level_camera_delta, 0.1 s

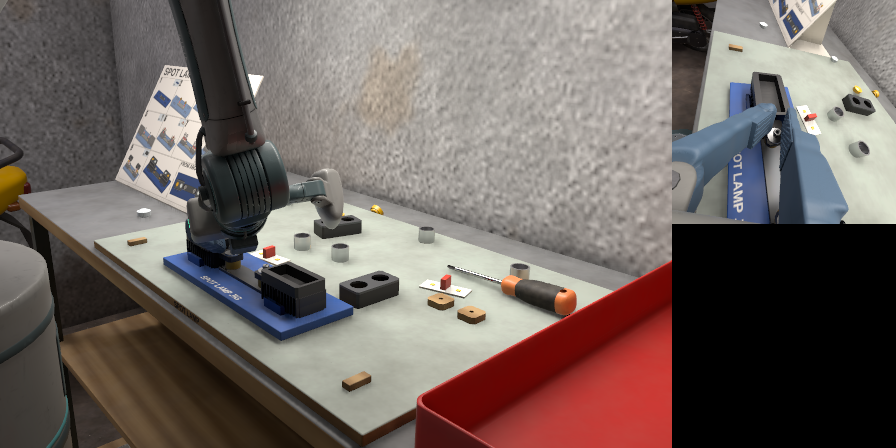R -145 289 845, -20 53 82, 95 -9 29, 12. Base. Camera 362, 0 30 95, 100 0 0

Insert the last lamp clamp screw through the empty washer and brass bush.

R500497500 B500500500
